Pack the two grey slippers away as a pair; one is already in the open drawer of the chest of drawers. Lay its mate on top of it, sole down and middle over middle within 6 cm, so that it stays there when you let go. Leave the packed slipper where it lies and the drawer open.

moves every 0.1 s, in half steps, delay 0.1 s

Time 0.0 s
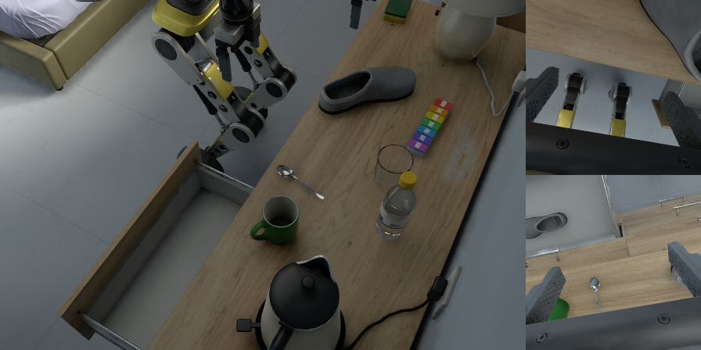C557 R477709464500600500550500587110e405655469 L554722519500600500451500413110e558678591

hold
Re499508494
Re499522484
Re500530480
R497508500 L499496504
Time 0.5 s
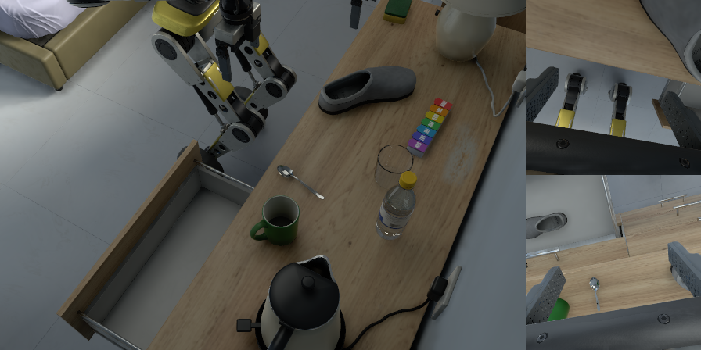C557 R477709464500600500550500587110e405657467 L554722519500600500451500413110e558678591

R490524503 L498484516
R482544507 L497468530
R474568508 L494456544
R467586510e469564491 L493452548
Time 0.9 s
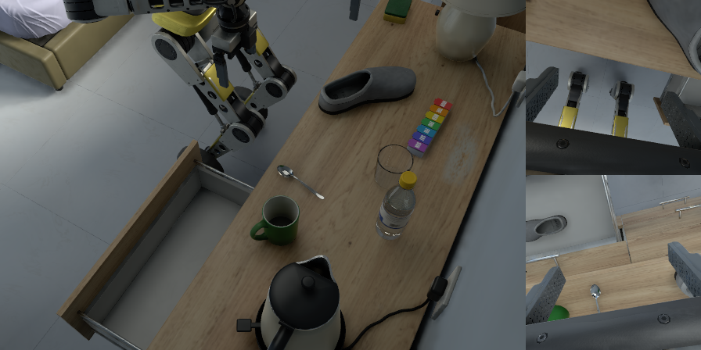C557 R474716465500600500550500587110e403664464 L553718524500600500451500413110e559676594

R467594513e468544503 L494460541
R477596517e479524504 L498474526
R491598521e501522493 L499488512
R508584522e518542476
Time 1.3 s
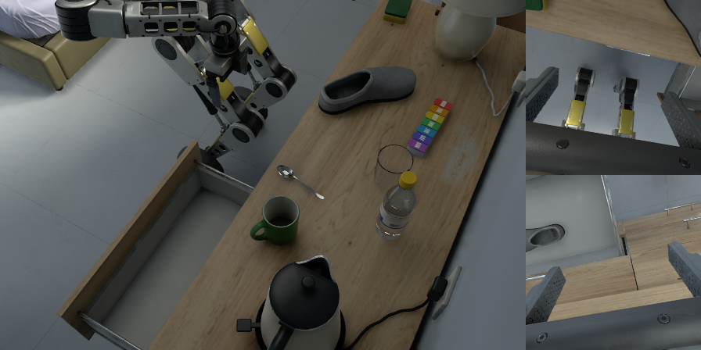C557 R469737468500600500550500587110e397674464 L552710532500600500451500413110e561673601

R528550519
R542522515
R547514511e559658470
R556506513500502500500e583646481
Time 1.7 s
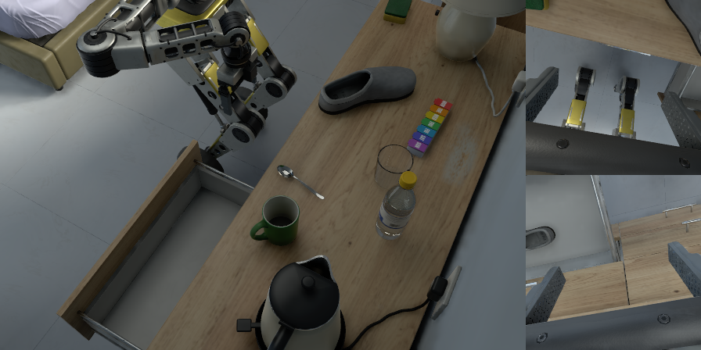C557 R475747472500600500550500587110e403692457 L552710532500600500451500413110e561672601

R572490515e609612486
R582478515500496503500e619564486 L502500501
R582474515502486507500e621518487
R580474514505476509500e611486490
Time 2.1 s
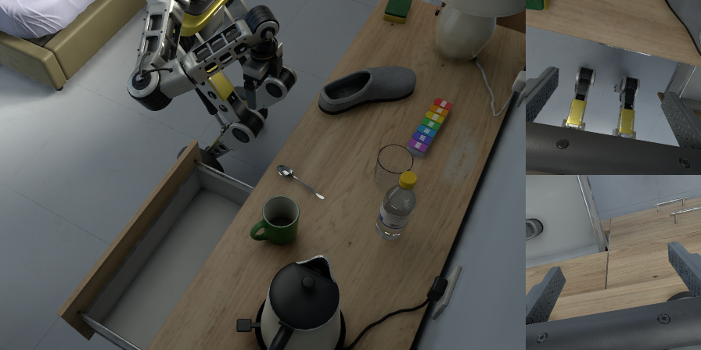C557 R491744475499600501548500588110e425716453 L552710532500600500451500413110e561672601

R577476514506470512500e597466492
R576480513505468514500e595452498
R574482512505468514500e588452504
R574482512505468514500e590450514
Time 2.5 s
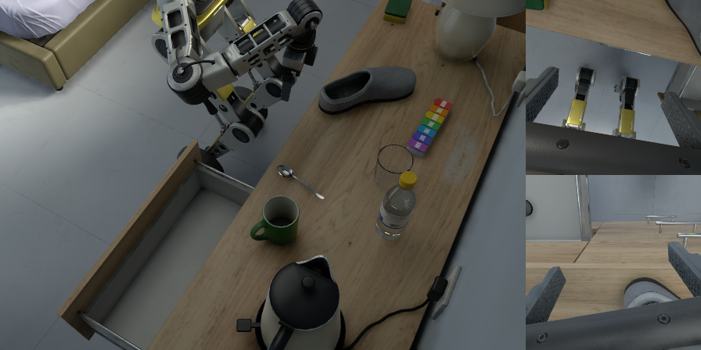C557 R508739478487599503527501596110e449710452 L552710532500600500451500413110e561672601

R574486512505468514500e585450520
R574488512502468514500e590454531
R575490510500468513500e586454539
R575492510499468514500e585456548
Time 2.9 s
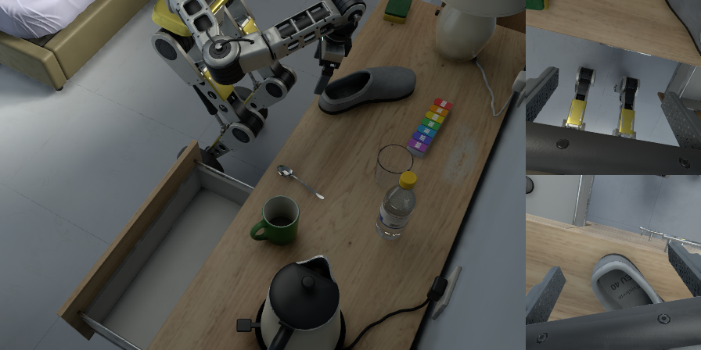C557 R525736480475597501502500600110e469700456 L552710532500600500451500413110e561673601

R575494510499468514500e586456562
R575496510499468514500e586460572
R574496509497470513500e579466581
R567498509496472512500e571470588
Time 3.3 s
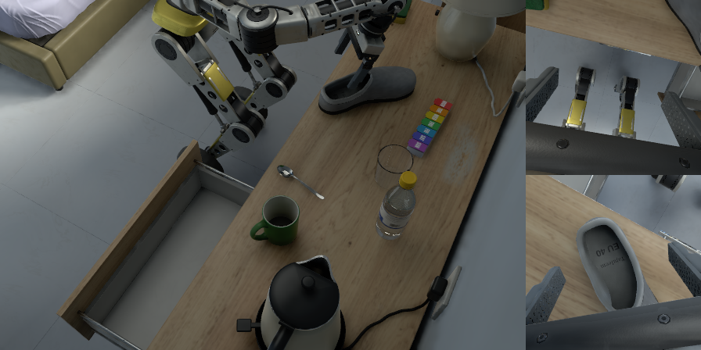C557 R541734482464593493479499598110e488690470 L552710532500600500451500413110e561673601

R549502508497478508500e554478574
R532502504499486504500e532490553
R516502499499494502500
hold
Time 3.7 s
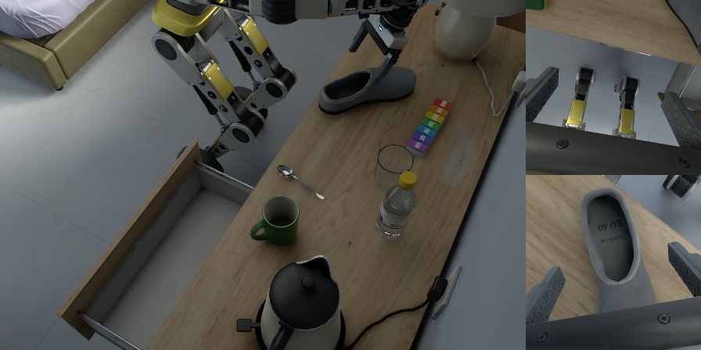C557 R551734483460591486465499594110e500685486 L552710532500600500451500413110e561673601

hold
hold
hold
R499518502
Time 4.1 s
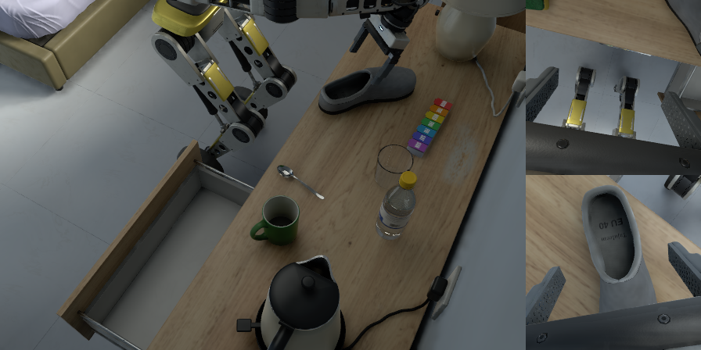C557 R551734483460591485465500594110e501685487 L552710532500600500451500413110e561673601

R499540502
R500566500500498500500
R500580500
R500576500
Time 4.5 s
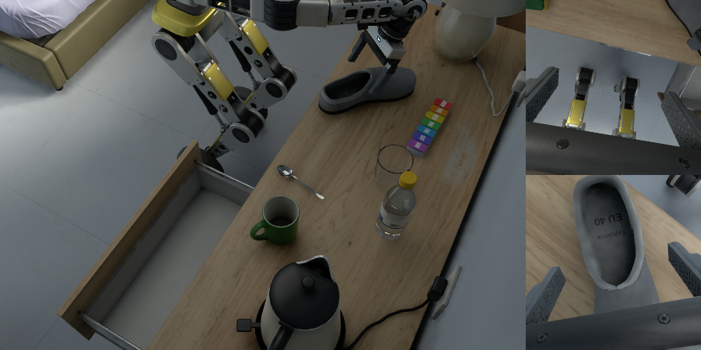C557 R551745483460591485464500593110e501689486 L552710532500600500451500413110e561673601

R500562500
R500548500
R500536500
R500520500
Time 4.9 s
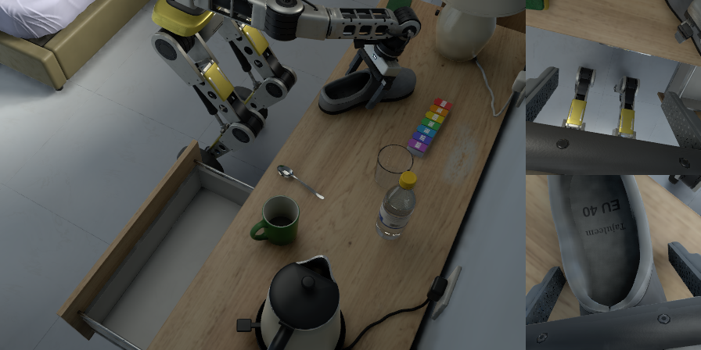C557 R551758483461591485464500593110e502697487 L552710532500600500451500413110e561673601

hold
hold
R500500500500500500460
R500500500500500500460
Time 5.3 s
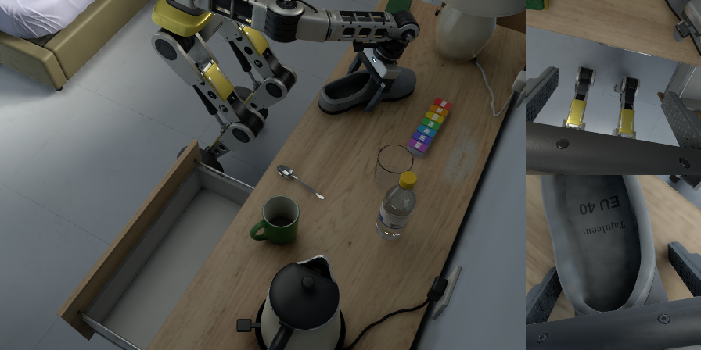C557 R551760483461591485464500593110e502699487 L552710532500600500451500413110e561673601

R500500500500500500460
R500498500500500500490
R500498500500500500490
R502498501500500500490
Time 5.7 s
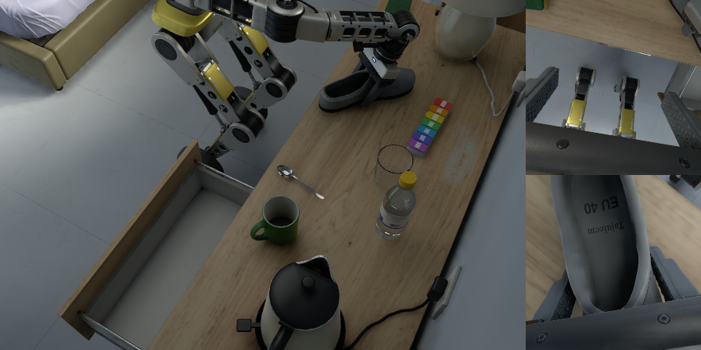C557 R551760483461591485464500593072e502699487 L552710532500600500451500413110e561673601

R500500500500500500490e503492502
R500500500500500500490
R500500500500500500490
R500500500500500500490
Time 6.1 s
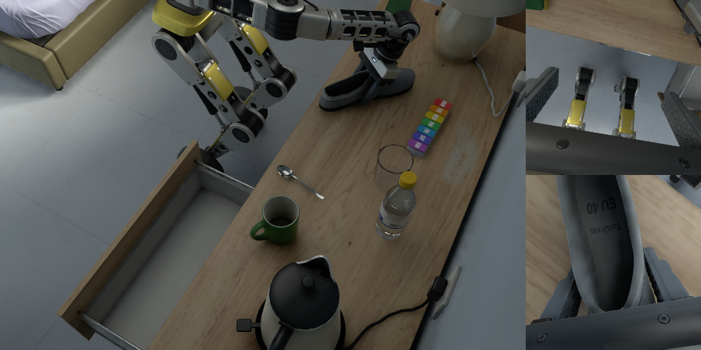C557 R551760483461591485464500593059e502698488 L552710532500600500451500413110e561673601

R500500500500500500490
R500500500500500500490
R500500500500500500490
R500498500500500500490
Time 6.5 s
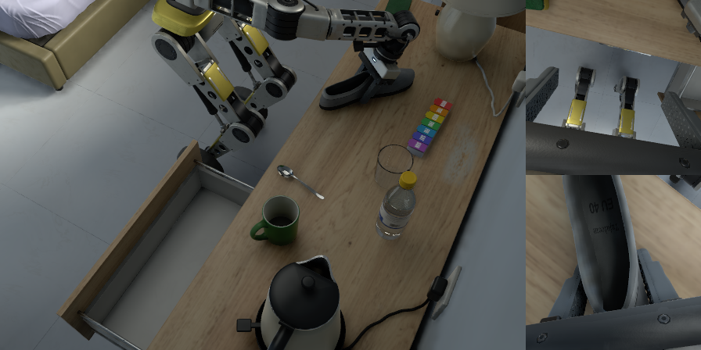C557 R551760483460591485464500593048e502698488 L552710532500600500451500413110e561673601

R500498500500500500490
R500502500502500501490
R500492500503500500490
R500474500501500498490
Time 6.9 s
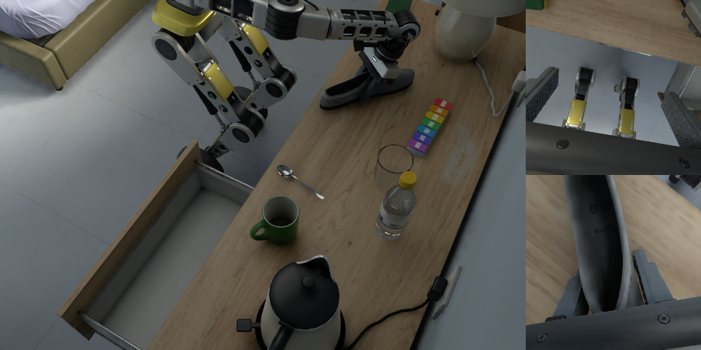C557 R551759483460591485464500593042e502698488 L552710532500600500451500413110e561673601

R494446495500502500490
R483420492500502500490
R462418481500496500490e462440448
R435438470499488502500e443430433
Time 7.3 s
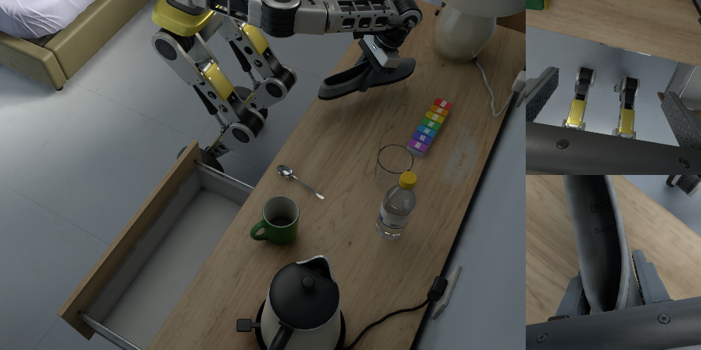C557 R548746482461591485464500593040e500692484 L552710532500600500451500413110e561673601

R414466461498482506500e430430433
R405486457499480507500e424442439
R400496456499480507500e418464439
R399500455498480506500e416480442
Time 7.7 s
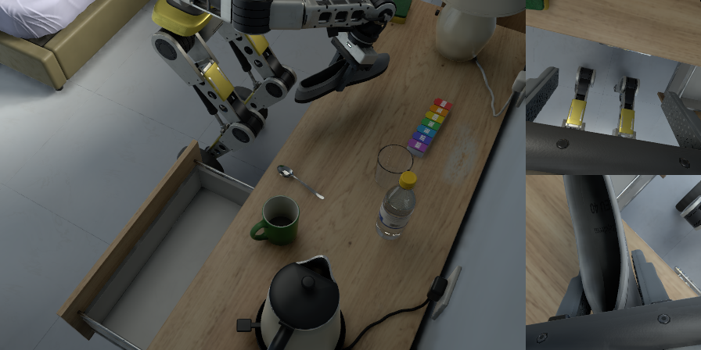C557 R529740473460589479452500588039e485677469 L552710532500600500451500413110e561673601

R401502454496480505500e414490448
R403504453496480505500e410492456
R405508447498480506500
R407512443498480506500
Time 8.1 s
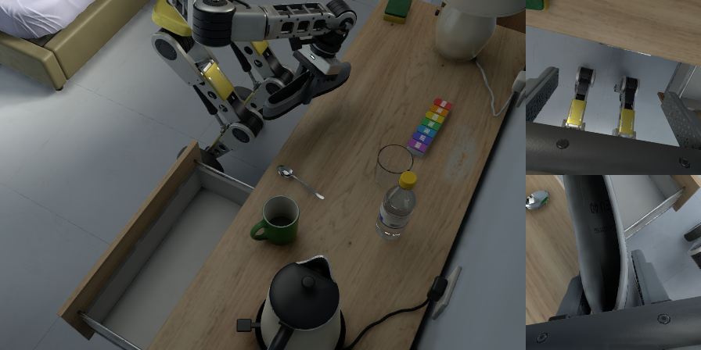C557 R508740463462587470439500579039e465674458 L552710532500600500451500413110e561673601

R411516442496480505500
R415518440496480505500
R419524435496480505500
R421526432495480504500
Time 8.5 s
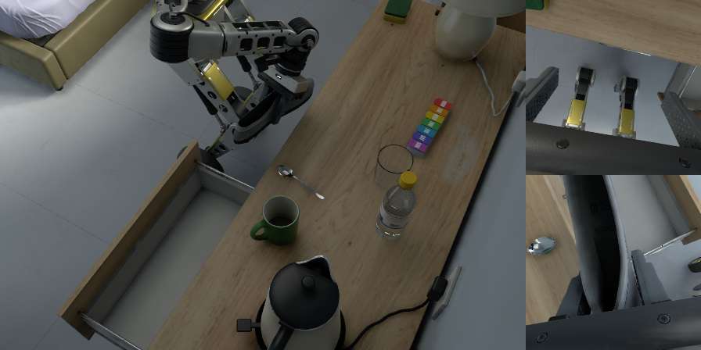C557 R488744450464585463427499569039e444678451 L552710532500600500451500413110e561673601

R425530430495482504500
R429534428495480504500
R432536427495480504500
R436538425495480504500e417548516
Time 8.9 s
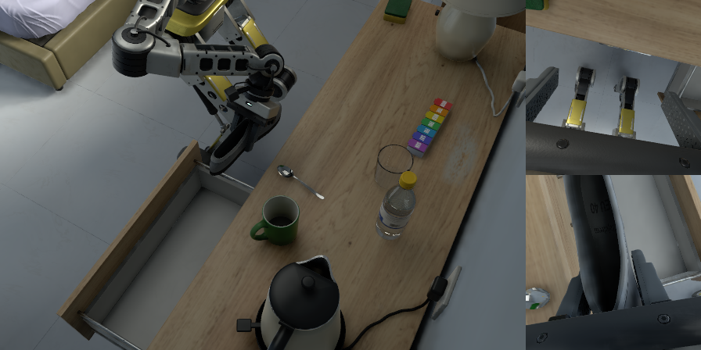C557 R472751434468583454418500557039e423686450 L552710532500600500451500413110e561673601

R437540424495482504500
R439542422496484502500
R439542422497490500500
R439542422497496500500
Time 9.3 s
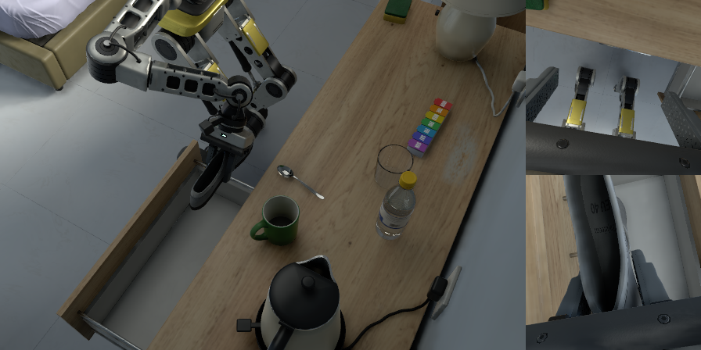C557 R458761417473581448411499546039e406695455 L552710532500600500451500413110e561673601

R440542424
R439542425
R441542426
R442542428
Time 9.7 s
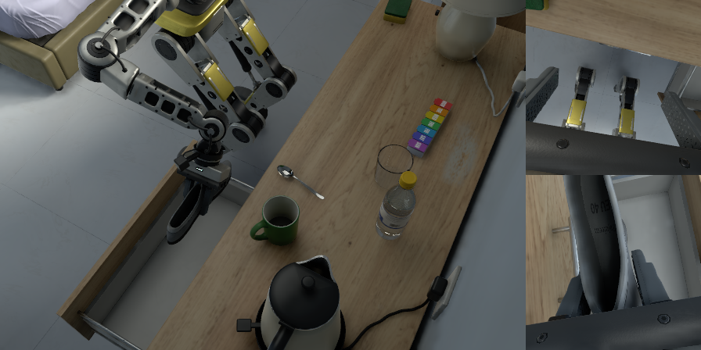C557 R445770400473581447411499545039e400698458 L552710532500600500451500413110e561673601

R452534438
R467524454
R481514473
hold
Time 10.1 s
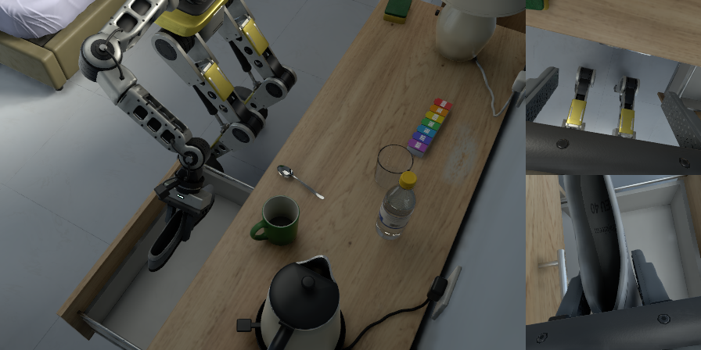C557 R435777389473581447411499545039e401698458 L552710532500600500451500413110e561673601

hold
hold
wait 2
R500500500
R500506500e500508500 L500508500e500508500
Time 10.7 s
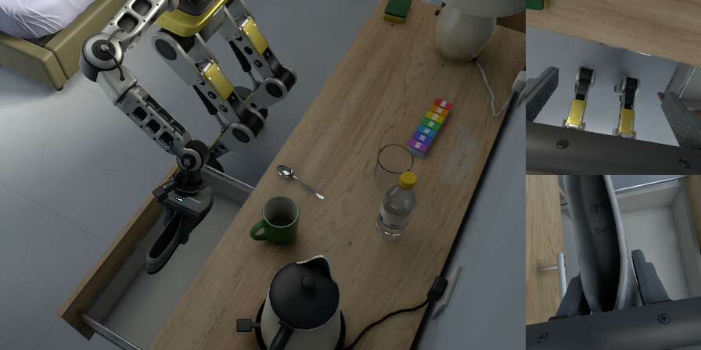C557 R435777388473581447411500545039e402697457 L552710532500600500451500413110e561673601

R500520500e500520500 L500520500e500520500
R500532500e500534500 L500534500e500534500
R500544500e501540498 L500544500e500542500
R500554500e505542496 L500554500e502548501
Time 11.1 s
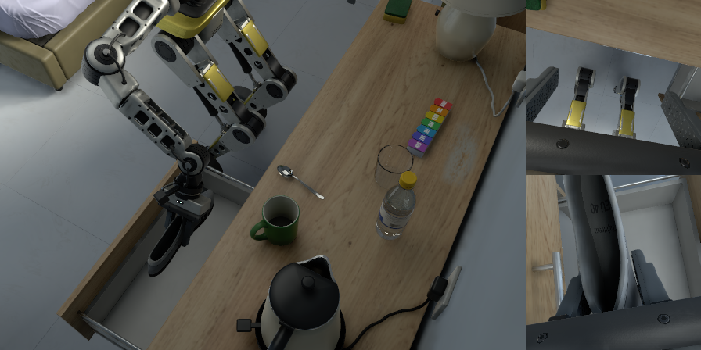C557 R435782388473581447411500545039e402701457 L552714532500600500451500413110e561677601

R500548500e504542498 L500548500e502546501
R500540500e499542502 L500540500e500542500
R500540500e499542502 L500540500e500542500
R499540502e499542502 L500542500e500542500
